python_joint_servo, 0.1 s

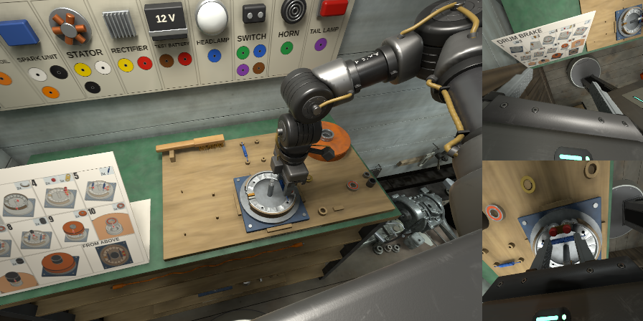R joints 100 36 -118 122 -67 -5 89, 433 -251 86, 0 0 -100, -99 10 0, 43. L joints 0 138 35 118 -66 54 120, 372 342 496, 16 -15 -97, -55 -83 4, 110. Torso joints 739. Base. Head -18 50. Camera 123 -24 630, 61 -20 -77, -31 -95 0
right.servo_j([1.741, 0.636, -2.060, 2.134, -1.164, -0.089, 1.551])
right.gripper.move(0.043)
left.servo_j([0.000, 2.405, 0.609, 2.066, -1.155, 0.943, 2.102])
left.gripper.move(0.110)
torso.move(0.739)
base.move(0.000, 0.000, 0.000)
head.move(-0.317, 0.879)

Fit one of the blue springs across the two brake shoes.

right.servo_j([1.738, 0.632, -2.060, 2.131, -1.163, -0.090, 1.543])
right.gripper.move(0.033)
